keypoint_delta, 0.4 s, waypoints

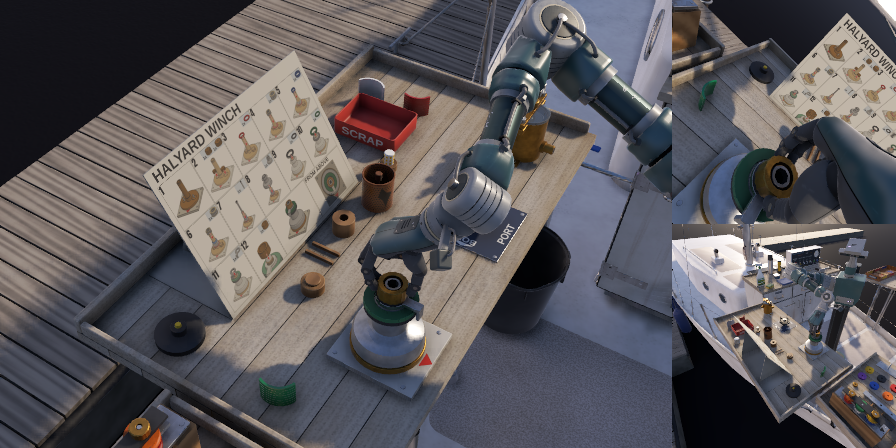R 98 933 799, 1 100 -2, -93 2 36, 40, tips 15 17 124, 24 72 126, 7 72 125, -10 43 56, -22 42 51. Base. Camera 1094, 1 71 71, 100 -1 0

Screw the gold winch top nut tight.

R501500499460501483543500524t503521496i498489498m500491497r500500500l501499500 B500500500
